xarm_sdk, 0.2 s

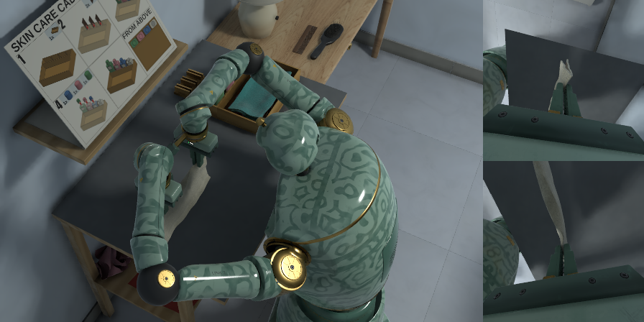R 468 -11 202, 0 0 -100, 99 -14 0, 4. L 494 166 205, 0 -1 -100, 99 -14 1, 4. Base. Camera 27 867 1481, 20 -57 -79, -94 -34 1
right.set_servo_cartesian([468.1, -11.4, 202.4, -179.9, -0.1, 82.1])
right.set_gripper_position(33)
left.set_servo_cartesian([494.2, 165.7, 204.9, 179.7, 0.3, 82.2])
left.set_gripper_position(34)
base.move(0.0, 0.0, 0.0)

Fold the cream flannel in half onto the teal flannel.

right.set_servo_cartesian([468.0, -11.4, 202.4, -179.9, -0.1, 82.2])
right.set_gripper_position(0)
left.set_servo_cartesian([494.2, 165.7, 204.9, 179.7, 0.3, 82.3])
left.set_gripper_position(0)
base.move(0.0, 0.1, 0.0)
